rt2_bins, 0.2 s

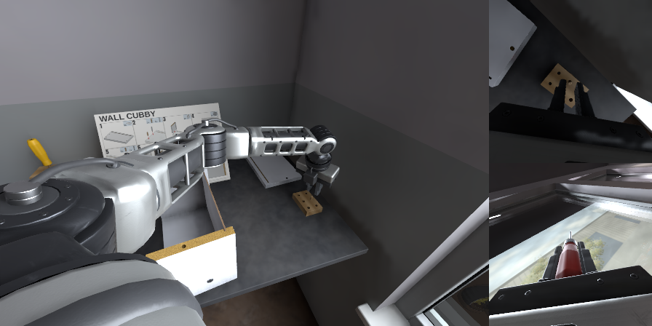R 271 -397 1044, -4 -71 70, -46 -61 -65, 27. L 598 243 869, 24 1 -97, 4 -100 0, 17. Base. Head 46 35. Camera 101 63 1311, 57 58 -58, 71 -70 0

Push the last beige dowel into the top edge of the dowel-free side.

0 128 128 128 128 128 128 216 128 128 117 128 128 128 216 128 128 128 128 128
